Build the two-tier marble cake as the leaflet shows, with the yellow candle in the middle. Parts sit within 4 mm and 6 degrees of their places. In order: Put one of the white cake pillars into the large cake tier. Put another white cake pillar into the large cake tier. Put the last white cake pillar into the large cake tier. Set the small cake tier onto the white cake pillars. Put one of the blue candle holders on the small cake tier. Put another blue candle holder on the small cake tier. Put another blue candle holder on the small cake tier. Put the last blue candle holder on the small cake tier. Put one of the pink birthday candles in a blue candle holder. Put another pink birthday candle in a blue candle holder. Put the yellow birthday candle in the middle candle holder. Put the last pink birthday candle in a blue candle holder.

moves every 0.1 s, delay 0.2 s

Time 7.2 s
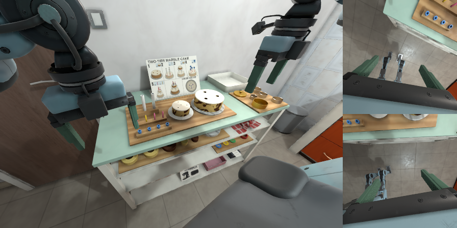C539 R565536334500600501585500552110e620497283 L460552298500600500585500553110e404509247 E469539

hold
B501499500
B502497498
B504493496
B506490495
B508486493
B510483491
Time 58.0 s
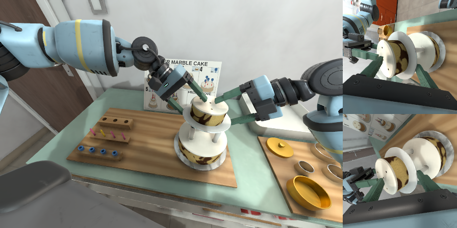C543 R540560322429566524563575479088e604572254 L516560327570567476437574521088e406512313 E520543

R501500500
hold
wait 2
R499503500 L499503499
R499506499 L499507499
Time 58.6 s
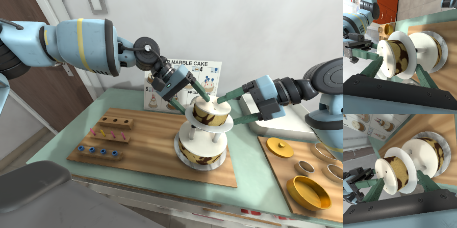C543 R542560322429566523563575479088e605572254 L517560327571567477436574520088e407511313 E520543

R499508499 L499509500
R499508500 L500508500
R500508500 L500507500
R500507500 L500507499
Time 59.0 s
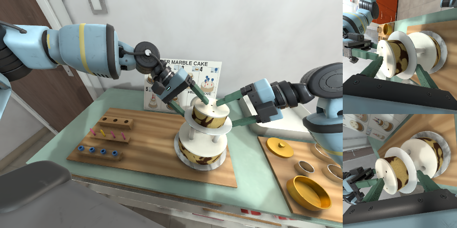C543 R541563322429566523563575479088e605574253 L517563327571567477436574520088e407513314 E520543

R499507499 L499508499
R499507499 L499507500
R499507499 L500506500
R500506500 L500506500
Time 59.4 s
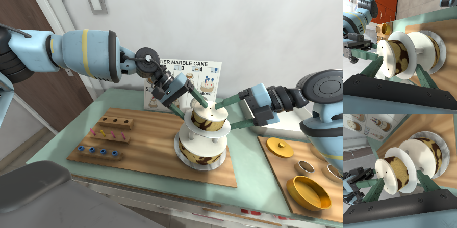C543 R541566322429567523563575479088e605576252 L517567327571567477436574520088e407514314 E520543

R500504500
hold
hold
hold
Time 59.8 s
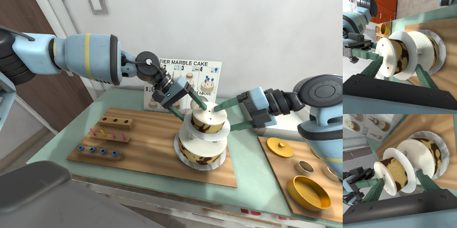C543 R541568322429566523563575479088e605577251 L517568327571567477436574520088e407515314 E520543

hold
R507500498 L493500502
R514497496 L486497504
R512485496 L488484504
R507471497 L493469502
R505461498501500499500 L495459500501501500500
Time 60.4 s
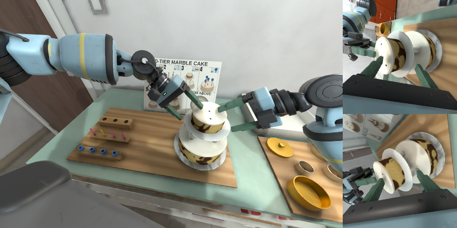C543 R545565320429566523563575479088e607575250 L513566328571567477436575520088e403515313 E520543

R506460497501500497500 L494459499501504501460e499482492
R514473492502502492500 L491471497503509502460
R522490488504504486500 L487485495504515503460
R527502485505505483500 L485495494505518503460
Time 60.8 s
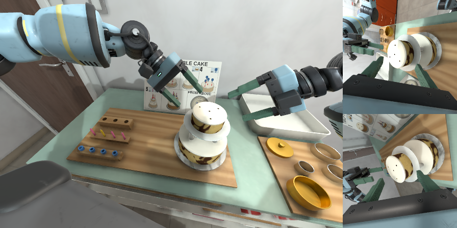C543 R547551319431568524565573480088e608568254 L511551328569568475437574524078e402510310 E520543

R527507484506506483500 L485500494505518503473
R526509484506506483500 L485501494505518503500
R527510484505505483500 L484502494505518504500
R527509484505505483500 L484502495505518504500
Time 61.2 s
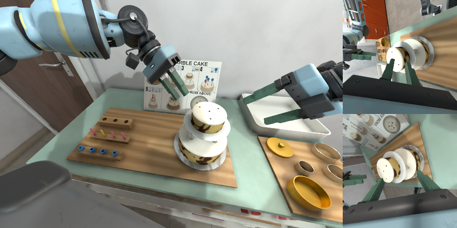C543 R560553312455582537581554479088e617562246 L503549325556573462444568548030e403510311 E520543

R527508484505506483500e519486475 L484502495505518503500
R527508484505506483500e521482471 L484501495505518503500
R527507484505505483500e517487473 L484501495505518504500
R527508483505505484500 L484502496505518504500
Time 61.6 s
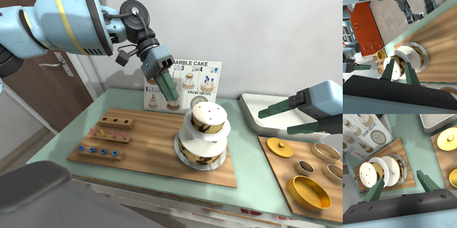C543 R572556305481587546591534474088e625557235 L496549323541579455456561566030e405510312 E520543

R527508484505505484500 L484502496505518503500
R527507484505505483500 L483502496505518503500
R525505484505505484500 L483501496505518504500e504495499
R521505487504505487500 L484502496505518504500e504494498
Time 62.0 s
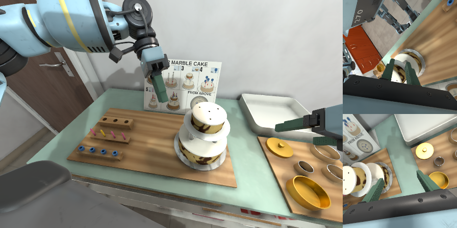C543 R584560298506584554594513469088e629555225 L489550321525584452474553580030e407510312 E520543

R515504491503503491500 L484503496505518503500
R507502495501502495500 L483504497505518502500
L483506497505518502500
R500500500500500500500 L483508497506518501500
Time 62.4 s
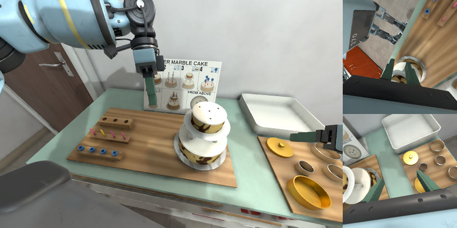C543 R590561293520580557594501465088e631554219 L482551320510588454492547588030e408508312 E520543

L483510496505518500500
L483512496505518500500
L483514497505518499500e491503498
L483516497505518498500e488504497
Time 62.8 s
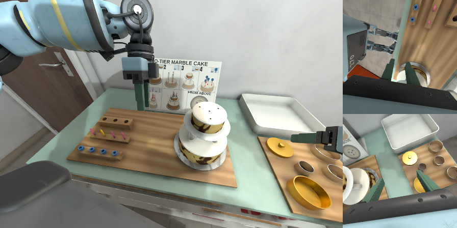C543 R590561293521580557594501465088e631554219 L474555318496592461519539590030e405510311 E520543

L483518496505518497500e485508497
L483521496504518496500e484511497
L483522497504518496500
L483522497504518496500
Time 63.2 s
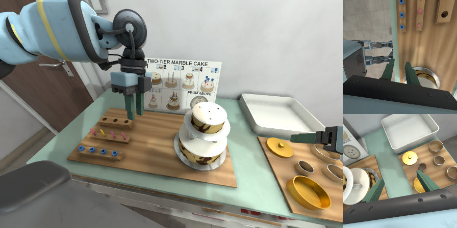C543 R590561293521580557594501465088e631554219 L468562316491595469542532585030e400512310 E520543

L484521496504518496500
L484522496504518496500
L483522496504518496500
L483522496504517496500
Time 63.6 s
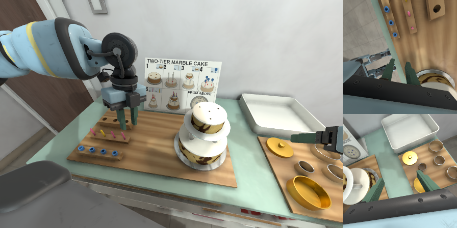C543 R590561293521580557594501465088e631554219 L460573314489597478568523569030e391519308 E520543

L484521496504517496500
L484522496504518495500e481511488
L484522496504518495500
L484521496505518496500
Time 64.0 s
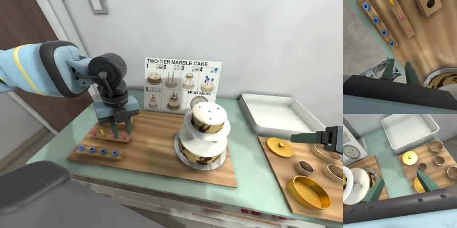C543 R590561293521580557594501465088e631554219 L452583313491599487586514550030e382525304 E520543

L484522496504518496500
L485522496504518496500
L485521497504517496500
L487518497504515496500
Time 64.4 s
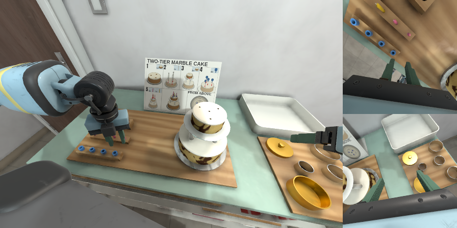C543 R590561293521580557594501465088e631554219 L446592311496600495597505525030e373532297 E520543

L489515497503512497500
L492510498502507499500
L496506499
L498503499500501500500
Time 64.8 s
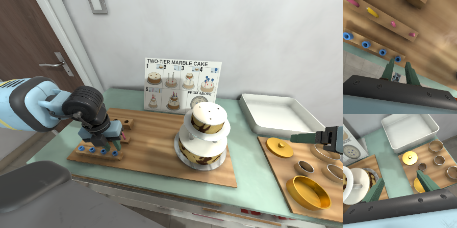C543 R591561293521580557594501465088e632554219 L441598310500600500600501508030e368536291 E520543

hold
hold
hold
hold
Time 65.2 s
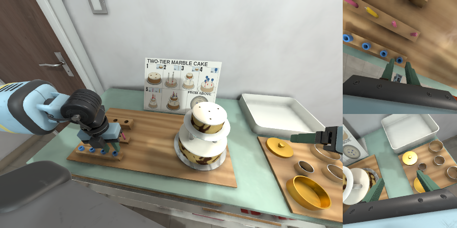C543 R590561293521580557594501465088e631554219 L440600309500600500600500506030e366537290 E520543

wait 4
L500506500
L500512500
L500515500
L500514500
L500511500
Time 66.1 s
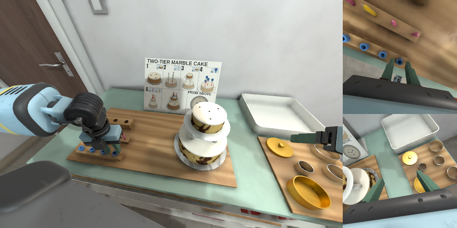C543 R590561293521580557594501465088e631554219 L440604309499600500600501506030e367538290 E520543

L500507500
L500503500
hold
hold
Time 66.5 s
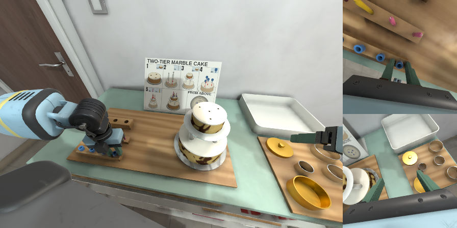C543 R590561293521580557594501465088e631554219 L440607309500600500600500506030e367539291 E520543

L500500500500500500483
hold
hold
hold
hold
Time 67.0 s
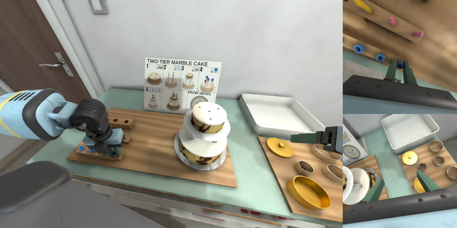C543 R590561293521580557594501465088e631554219 L440607309500600500600500506018e367539291 E520543

L500500500500500500494
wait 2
L500490500
L500478500
L502464500e500489497
L506456500e502485502
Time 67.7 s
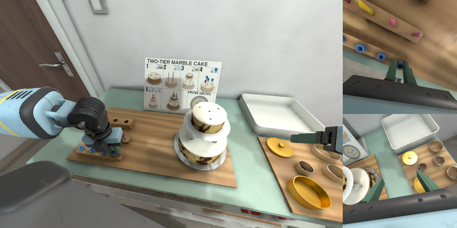C543 R590561293521580557594501465088e631554219 L440602309500600500600500506018e366538290 E520543

L515454502e512479512
L525458504e520477521
L535465507e531474528
L541473507e537473529
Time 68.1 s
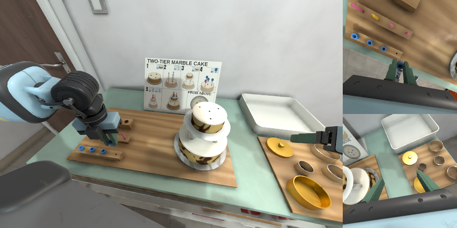C543 R591561293521580557594501465088e632554219 L446583310500600500600500507018e371530295 E520543

L545477508
L546478508500500499500
L546478508
L545478508
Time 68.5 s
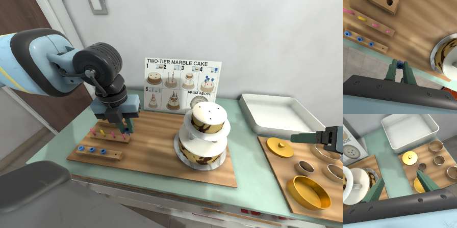C543 R590561293521580557594501465088e631554219 L465572314499600500600501507018e389519307 E520543

L545479508e544480513
L546479508e545480510
L546478508e545484508
L545479508e544486505
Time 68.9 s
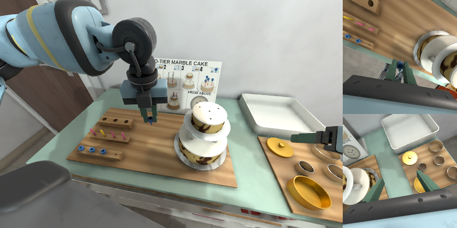C543 R590561293521580557594500465088e631554219 L483564317500600500600500507018e403513312 E520543

L546480508
L547481509
L548486509
L549492509
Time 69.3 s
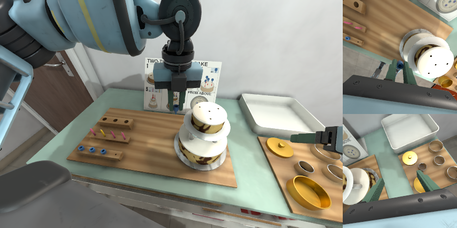C543 R590561293521580557594500465088e631554219 L505554321500600500600500507018e429505315 E520543

L549498509
L548502509e550502492
L542503508e544504491
L533503506500500499500e534505492
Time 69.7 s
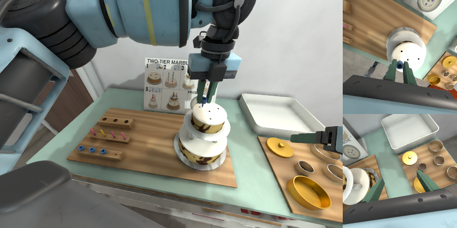C543 R590561293521580557594500465088e631554219 L526552325499600500600501507018e451506313 E520543

L520503504
L509502503
L503501501
hold
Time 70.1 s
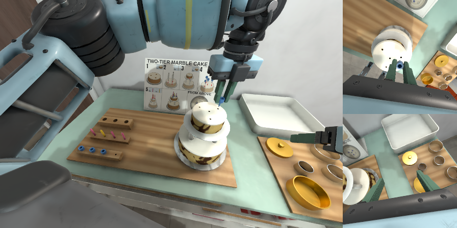C543 R590561293521580557594501465088e631554219 L536553327500600500600500507018e461507310 E520543

hold
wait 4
L500501501
L500503502
L500504502
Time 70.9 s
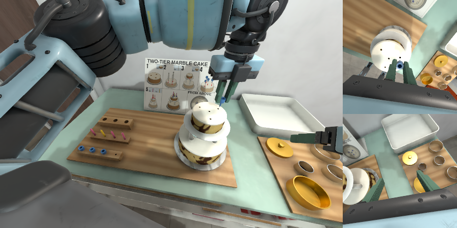C543 R591561293521580557594501465088e631554219 L537553327500600500600500507018e462508310 E520543

L500505502
L500505501
L500506501
L500505500
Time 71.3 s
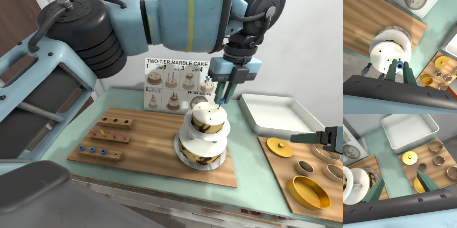C543 R591561293521580557594501465088e631554219 L537556328500600500600500507018e462509311 E520543

L500505500
L500505500
L500506500
L500506500
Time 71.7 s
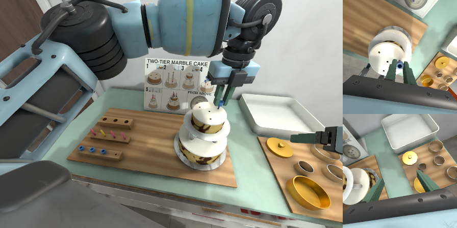C543 R591561293521580557594501465088e631554219 L537558328500600500600500507018e462510311 E520543

L500505500
L500505500
L500505500
L500504500
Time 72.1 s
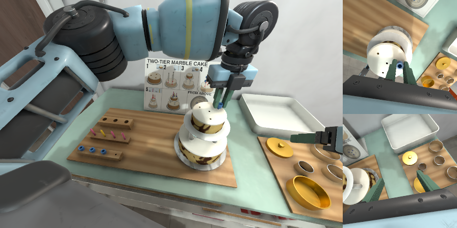C543 R591561293521580557594501465088e631554219 L537560328500600500600500507018e461511312 E520543

L500502500
hold
hold
L500500500500500500510
L500500500500500500507
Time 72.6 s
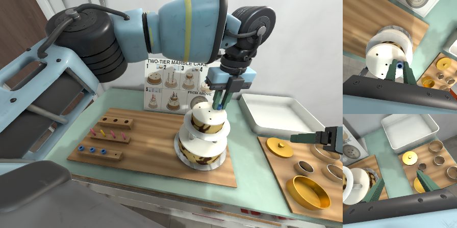C543 R591561293521580557594501465088e631554219 L537561328500600500600500507018e461512312 E520543

hold
hold
L500498500
L500491500
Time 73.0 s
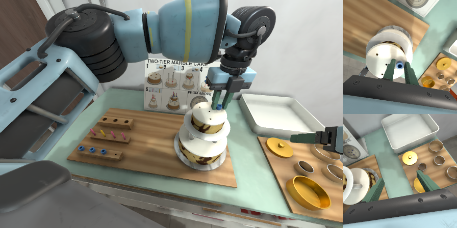C543 R591561293521580557594501465088e631554219 L537561328500600500600500507025e461512312 E520543

L498484500
L488482499
L474484499
L460490500
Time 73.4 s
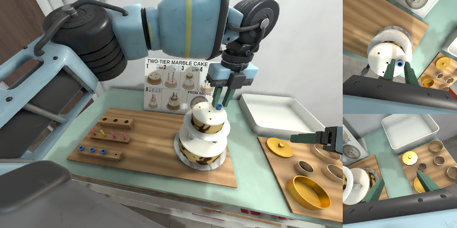C543 R591561293521580557594501465088e631554219 L536558328500600500600500507025e461510312 E520543

L450497500500500500505e449493508
L446504499e445496506
R500499500 L447508497
L448514495
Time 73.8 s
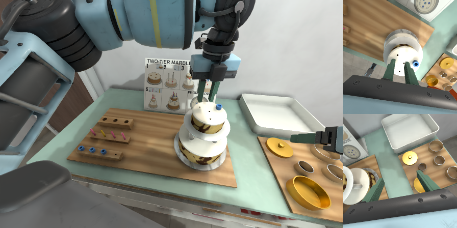C543 R590561293521580557594501465088e631554219 L518553328501600500600499507025e439506315 E520543

L450519493
L451524492
L453526491e454513495
L454527491e455514492
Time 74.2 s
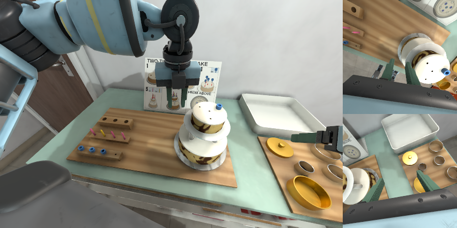C543 R590561293521580557594501465088e631554219 L495560325501600500600499507030e416511315 E520543

L454526491e456515489
L454527491
L454527491
L454527491500500501500
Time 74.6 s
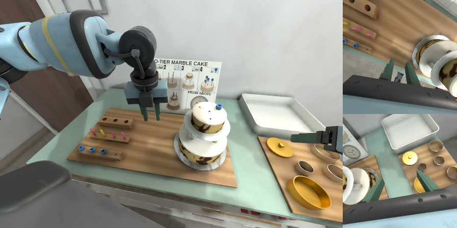C543 R590561293521580557594501465088e631554219 L478570321501600500600499507030e401516312 E520543

L454526491
L454526491
L454526491
L454527490
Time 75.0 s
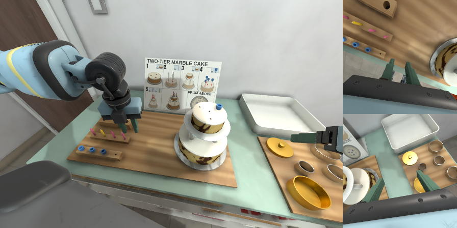C543 R590561293521580557594501465088e631554219 L457582317500600500600500507030e382525303 E520543

L455526491
L461523492
L469518493
L480511496
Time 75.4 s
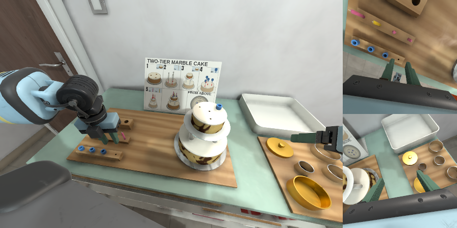C543 R590561293521580557594501465088e632554219 L435595312500600500600500506030e362538284 E520543

L490506498
L496502500
hold
hold
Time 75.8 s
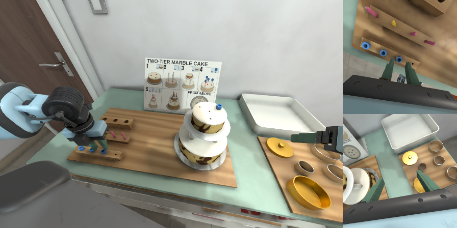C543 R590561293521580557594501465088e632554219 L428599311500600500600500506030e359541278 E520543

hold
hold
L501506500
L501512500
L500516500
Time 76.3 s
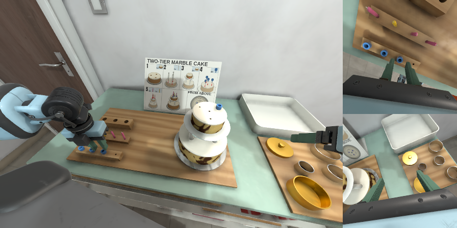C543 R590561293521580557594501465088e631554219 L428599311500600500600500506030e358541277 E520543

L500515500
L500511500
L500507500
hold
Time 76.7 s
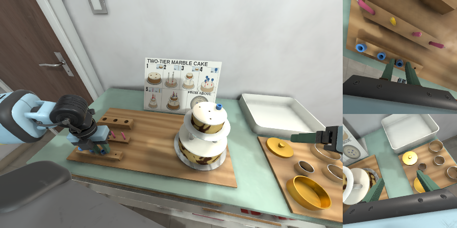C543 R590561293521580557594501465088e631554219 L428606311500600500600500506030e359542278 E520543

hold
hold
L500500500500500500483
hold
hold
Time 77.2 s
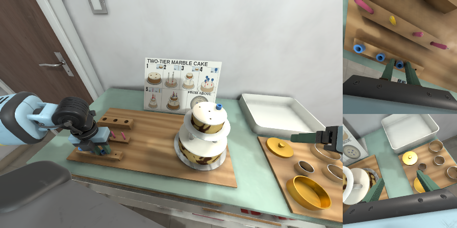C543 R590561293521580557594501465088e631554219 L428607311500600500600500506030e359542278 E520543

hold
hold
L500500500500500500494
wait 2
L500489500
L500477500
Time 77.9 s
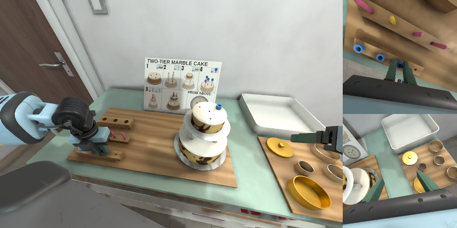C543 R590561293521580557594501465088e631554219 L428607311500600500600500506018e359542278 E520543

R500500500 L502465500
L506456500
L516454500e510484516
L526458501e518477526
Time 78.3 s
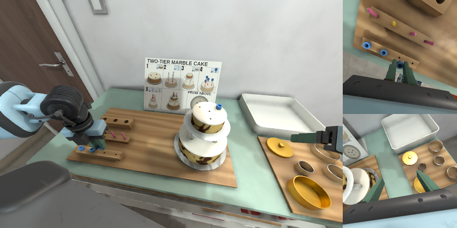C543 R590561293521580557594501465088e631554219 L429595311500600500600500507018e359541278 E520543

L536466502e525472534
L543473502e532471537
L546477502e535471535
L547478502e539472532
